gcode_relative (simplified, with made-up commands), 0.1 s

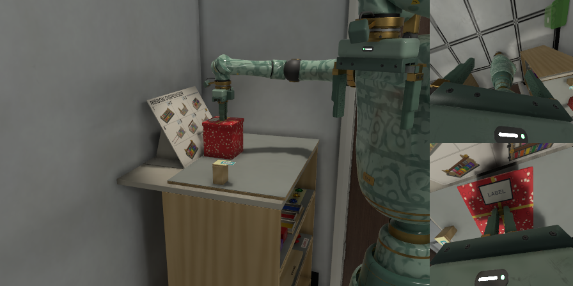R 492 -563 171, 1 -1 -100, -54 -84 0, 12. L 379 379 368, 1 0 -100, 50 -86 0, 110. Base. Camera 700 948 502, -11 -95 -28, -99 12 -3

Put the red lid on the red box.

T1 G91 G1 X0.0 Y0.0 Z0.0 A0.0 B0.0 C0.0 S26.9
